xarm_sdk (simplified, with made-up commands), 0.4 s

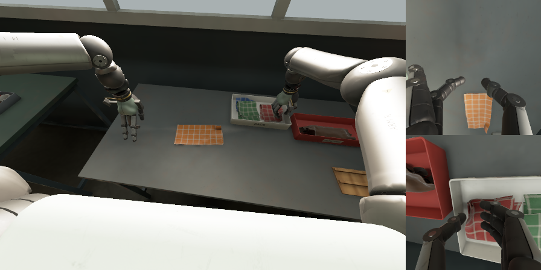R 685 -387 885, -1 -21 -98, 1 98 -21, 26, tips 0 -23 145, 23 21 146, 0 21 147, -23 21 147. L 501 334 954, 1 0 -100, 100 -4 1, 30, tips 0 25 145, 23 -95 136, 0 -23 147, -23 -102 129. Base. Head 5 56. Camera 127 7 1443, 55 5 -83, 9 -100 0
right.set_servo_cartesian([684.8, -387.1, 884.5, -167.7, -0.3, 179.4])
right.set_gripper_position(175)
right.move_thumb(0.0, -22.8, 145.2)
right.move_index(23.0, 20.7, 146.4)
right.move_middle(0.0, 20.8, 146.7)
right.move_ring(-23.0, 20.6, 146.6)
left.set_servo_cartesian([501.1, 334.0, 954.4, 179.4, 0.1, 87.5])
left.set_gripper_position(203)
left.move_thumb(0.0, 24.6, 144.6)
left.move_index(23.0, -95.1, 135.5)
left.move_middle(0.0, -23.2, 146.7)
left.move_ring(-23.0, -102.5, 129.0)
base.move(0.0, 0.0, 0.0)
head.move(4.9, 56.1)

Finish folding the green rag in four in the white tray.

right.set_servo_cartesian([683.2, -326.0, 911.7, -174.4, 0.1, 179.5])
right.set_gripper_position(179)
right.move_thumb(0.0, -22.8, 144.8)
right.move_index(23.0, 20.5, 146.5)
right.move_middle(0.0, 20.8, 146.6)
left.set_servo_cartesian([501.0, 333.6, 954.7, 179.4, 0.1, 87.5])
left.set_gripper_position(204)
left.move_thumb(0.0, 24.8, 144.5)
left.move_index(23.0, -99.6, 131.5)
left.move_ring(-23.0, -102.6, 128.9)
